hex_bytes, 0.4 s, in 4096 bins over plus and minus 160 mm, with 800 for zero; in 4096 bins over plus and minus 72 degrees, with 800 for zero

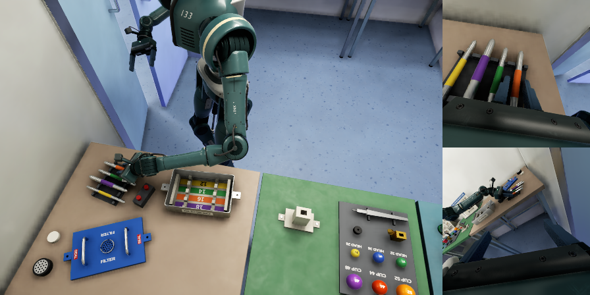R -384 846 1004, -6 36 -93, -89 39 21, 110. L -417 966 541, -71 64 30, 39 0 92, 27. Base. Camera 1840, -2 83 55, 100 3 0

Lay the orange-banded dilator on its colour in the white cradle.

8008008008008008000007FB80480A800800800FFF800800800
